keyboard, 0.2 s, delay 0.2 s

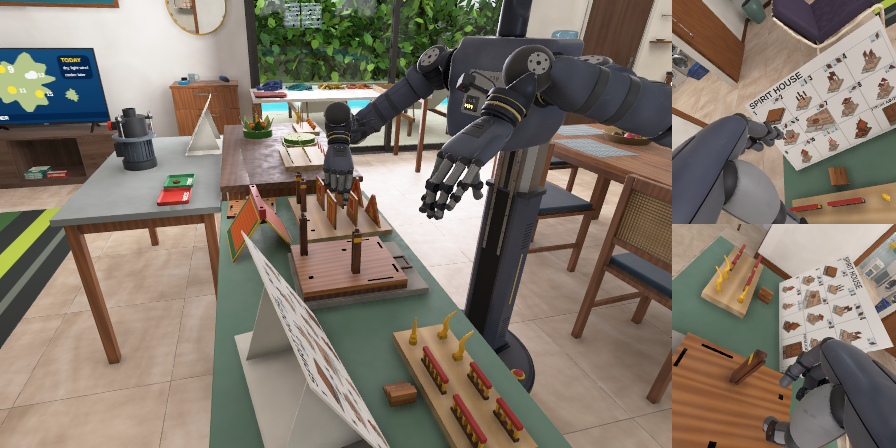R 27 399 965, 0 100 -3, 3 -3 -100, 21, tips 16 22 124, 15 72 125, 7 43 74, -10 41 66, -22 39 59. L 195 250 596, 0 100 0, 85 0 52, 96, tips 15 12 123, 21 -106 124, 4 -106 125, -13 -107 122, -28 -104 102. Base. Camera 632, 0 44 90, 100 -1 0

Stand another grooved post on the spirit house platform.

R> a15 r2 w39 e8 x1
